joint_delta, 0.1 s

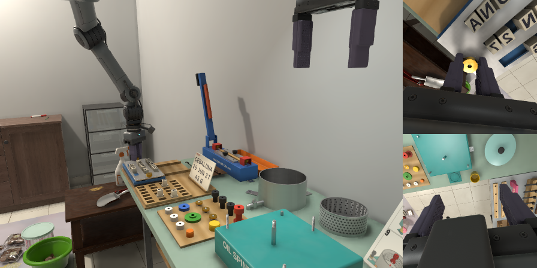R joints -27 118 4 127 -55 5 137, 340 -413 460, 0 0 -100, 0 -100 0, 94. L joints 11 59 -67 64 -31 -8 -153, 238 530 55, 1 0 -100, -81 -59 0, 24. Torso joints 734. Base. Camera -26 -740 455, 41 88 -23, 90 -43 -2

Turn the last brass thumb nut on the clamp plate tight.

L525505454501513511366492 B500500500
